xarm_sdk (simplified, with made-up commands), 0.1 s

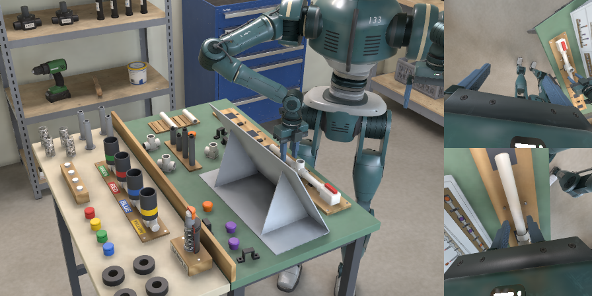R 293 -149 51, 1 1 -100, -71 71 0, 36. L 383 242 344, 0 0 -100, 0 -100 0, 110. Base. Camera 1797 52 997, -82 -24 -52, -29 96 1
right.set_servo_cartesian([292.6, -149.0, 50.6, -179.9, 0.9, -135.1])
right.set_gripper_position(278)
left.set_servo_cartesian([383.3, 241.9, 343.8, 180.0, 0.0, 0.0])
left.set_gripper_position(850)
base.move(0.0, 0.0, 0.0)

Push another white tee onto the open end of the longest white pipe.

right.set_servo_cartesian([297.7, -167.7, 90.7, -179.9, 0.9, -142.7])
right.set_gripper_position(370)
left.set_servo_cartesian([383.1, 241.9, 343.8, 180.0, 0.0, 0.0])
